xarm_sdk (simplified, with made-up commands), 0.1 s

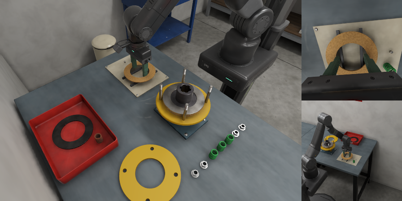R 472 -214 40, -1 0 -100, -1 -100 0, 65. Base. Camera 843 299 581, -41 -49 -77, -76 65 -1
arm.set_servo_cartesian([471.6, -214.4, 40.1, 180.0, 0.4, -0.5])
arm.set_gripper_position(500)
base.move(0.0, 0.0, 0.0)

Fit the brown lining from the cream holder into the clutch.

arm.set_servo_cartesian([472.4, -202.7, 87.7, 179.9, 0.3, -0.5])
arm.set_gripper_position(548)
base.move(0.0, -0.1, 0.0)
